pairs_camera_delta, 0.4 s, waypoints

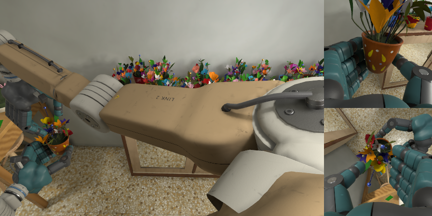R -418 36 639, 0 72 70, -58 57 -59, 60, tips 0 -44 180, 43 42 183, 14 42 183, -14 42 183, -43 42 183. L -425 168 726, 21 -53 82, 98 11 -18, 56, tips 0 44 181, 43 -38 183, 14 -38 183, -14 -38 183, -43 -38 183. Camera 1554, 1 -71 -70

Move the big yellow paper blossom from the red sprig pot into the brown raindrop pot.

R: position x=+0 y=-12 z=-12 rotation rx=-0.3 ry=-0.1 rz=+0.1 grip=+1 thumb thumb_x=+0 thumb_y=-1 thumb_z=+0 index index_x=+0 index_y=-1 index_z=+1 middle middle_x=+0 middle_y=-1 middle_z=+1 ring ring_x=+0 ring_y=+0 ring_z=+0 little little_x=+0 little_y=-1 little_z=+1 | L: position x=+0 y=+0 z=+0 rotation rx=-0.1 ry=-0.1 rz=+0.1 grip=-15 thumb thumb_x=+0 thumb_y=-16 thumb_z=-3 index index_x=+0 index_y=+9 index_z=-2 middle middle_x=+0 middle_y=+9 middle_z=-2 ring ring_x=+0 ring_y=+9 ring_z=-2 little little_x=+0 little_y=+6 little_z=-1
